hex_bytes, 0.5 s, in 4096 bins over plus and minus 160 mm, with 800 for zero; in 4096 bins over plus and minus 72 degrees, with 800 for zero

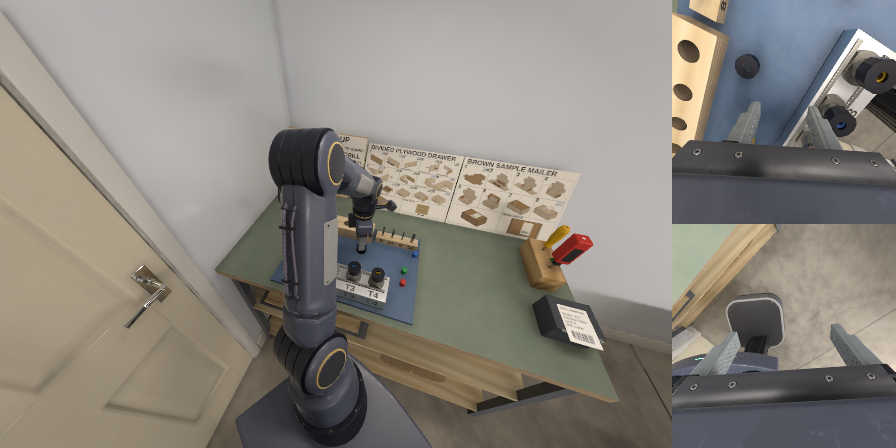R 503 400 -57, 0 100 0, 59 0 -80, 110. L 83 587 509, 0 100 0, 5 0 -100, 55. Base. Head 54 45. Camera 1597, 0 71 71, 100 0 0

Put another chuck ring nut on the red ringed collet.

8008008008008008000008EE5AC9597F480422E7ED800800800800800
